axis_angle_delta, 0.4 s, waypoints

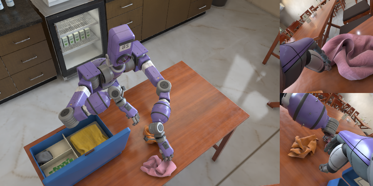R 453 -121 192, 8 3 -100, 95 31 8, 40, tips 15 19 124, 21 74 126, 4 74 126, -13 75 121. L 723 -64 23, 14 0 -99, -99 0 -14, 0, tips 16 -39 125, 21 -52 126, 4 -50 126, -13 -47 122. Base. Camera 1147 -650 1486, -49 41 -77, 61 79 3

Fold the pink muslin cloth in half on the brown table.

right position: 0.0 0.0 0.0; gripper: 4.0; thumb: 0.0 0.0 0.0; index: 0.0 -0.1 0.0; middle: 0.0 0.0 0.0; ring: 0.0 0.0 0.0
left position: -0.2 0.1 1.4; rotation: 0.10 -0.99 0.02 1.4; thumb: 0.1 -1.6 -0.6; index: -0.1 1.0 -0.4; middle: 0.0 0.7 -0.3; ring: 0.0 -0.1 0.0
base: 0.0 0.0 0.0
